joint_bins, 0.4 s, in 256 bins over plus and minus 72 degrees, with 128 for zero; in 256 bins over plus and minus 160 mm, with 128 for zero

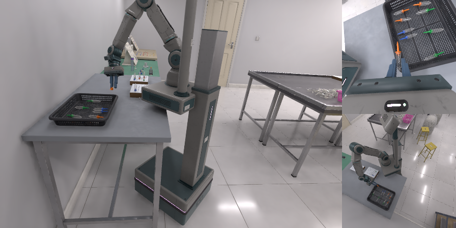R joints -14 33 20 124 37 40 -120, 326 297 114, -40 40 -82, 84 52 -15, 13. Torso joints 546. Base. Camera -587 969 465, 52 -74 -43, -80 -60 8

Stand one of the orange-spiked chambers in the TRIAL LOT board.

130 124 115 128 130 147 166 20 128 128 128 128
